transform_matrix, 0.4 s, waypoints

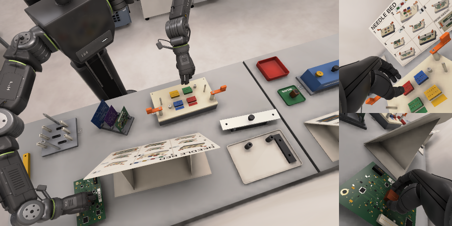R 562 -465 47, 0 0 -100, 47 88 0, 17, tips 12 23 104, 20 52 105, 6 53 105, -8 34 53, -18 33 48. L 540 139 192, 0 0 -100, -86 50 0, 16, tips 13 -25 104, 20 -54 106, 6 -54 105, -8 -34 56, -18 -32 50. Base. Camera 848 -222 794, -35 30 -89, 73 68 -7
right matrix: -0.881 0.474 -0.002 0.562 0.474 0.881 -0.003 -0.465 0.000 -0.004 -1.000 0.047; gripper: 0.017; thumb: 0.012 0.023 0.104; index: 0.020 0.052 0.105; middle: 0.006 0.053 0.105; ring: -0.008 0.034 0.053; little: -0.018 0.033 0.048
left matrix: -0.502 -0.865 0.002 0.540 -0.865 0.502 0.003 0.139 -0.004 -0.001 -1.000 0.192; gripper: 0.016; thumb: 0.013 -0.025 0.104; index: 0.020 -0.054 0.106; middle: 0.006 -0.054 0.105; ring: -0.008 -0.034 0.056; little: -0.018 -0.032 0.050
base: 0.000 0.000 0.000

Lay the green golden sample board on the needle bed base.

right matrix: -0.881 0.473 -0.002 0.562 0.473 0.881 -0.004 -0.465 0.000 -0.004 -1.000 0.065; gripper: 0.002; thumb: 0.014 0.038 0.100; index: 0.019 0.044 0.103; middle: 0.005 0.047 0.103; ring: -0.008 0.034 0.050; little: -0.017 0.033 0.045
left matrix: -0.502 -0.865 0.002 0.539 -0.865 0.502 0.002 0.139 -0.003 -0.001 -1.000 0.192; ring: -0.009 -0.034 0.055; little: -0.017 -0.032 0.050
